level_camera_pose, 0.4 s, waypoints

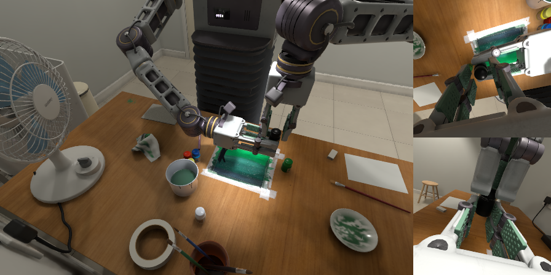R 156 395 360, 92 1 -39, -39 0 -92, 25. L 159 337 360, 0 100 -1, -93 1 36, 34. Camera 525, -2 72 70, 100 3 0
R539599340592501461461500408025 L540584340500600499407501536034

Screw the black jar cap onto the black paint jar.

R539599340592501461461500408000 L540584340500600499407501536000
